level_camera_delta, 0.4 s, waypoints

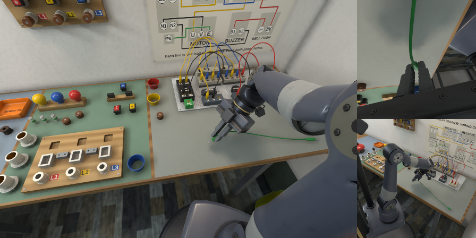R 132 477 298, -46 85 -25, 49 0 -87, 10. Base. Head 20 52. Camera 545, 0 79 62, 100 0 0

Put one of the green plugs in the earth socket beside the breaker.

R475492542526460470490 B500500500
